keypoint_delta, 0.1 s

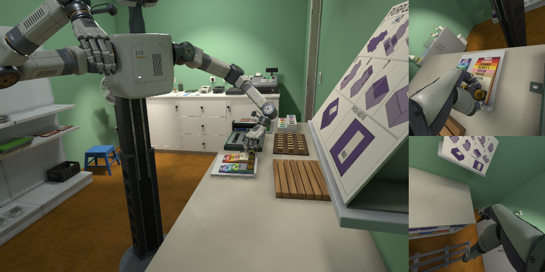R -283 34 777, 0 100 0, 64 0 -77, 96, tips 15 -12 123, 21 106 124, 4 106 125, -13 107 122, -28 104 102. L 227 505 1342, -1 100 1, 85 0 53, 29, tips 15 -24 124, 24 -69 125, 6 -69 125, -10 -40 65, -22 -40 58. Base. Camera 559, -1 29 96, 100 5 0

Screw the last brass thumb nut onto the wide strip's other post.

R500501499 L500500499505500503497500498t500500500i500499500m500499500r500500500l501500501 B500500500
